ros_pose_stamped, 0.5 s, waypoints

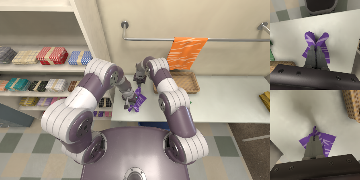R 555 -37 106, 2 2 -100, -29 -96 -2, 2. L 368 19 138, 1 -18 -98, 32 93 -16, 7. Base. Head 0 57. Camera 13 0 877, 54 0 -84, 0 -100 0
right_pose: {position: {x: 0.5551, y: -0.0367, z: 0.1057}, orientation: {x: -0.989, y: 0.146, z: -0.008, w: 0.010}}
right_gripper: {position: 0.0018}
left_pose: {position: {x: 0.3682, y: 0.0189, z: 0.1380}, orientation: {x: 0.162, y: 0.983, z: -0.086, w: 0.020}}
left_gripper: {position: 0.0068}
base: {forward: 0.0000, left: 0.0000, turn_left: 0.000}
head: {pan: 0.002, tilt: 1.001}

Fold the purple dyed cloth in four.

right_pose: {position: {x: 0.5507, y: -0.0351, z: 0.0839}, orientation: {x: -0.990, y: 0.142, z: 0.001, w: 0.006}}
right_gripper: {position: 0.0000}
left_pose: {position: {x: 0.3682, y: 0.0201, z: 0.1382}, orientation: {x: 0.150, y: 0.984, z: -0.093, w: 0.021}}
left_gripper: {position: 0.0063}
base: {forward: 0.0000, left: 0.0001, turn_left: 0.000}
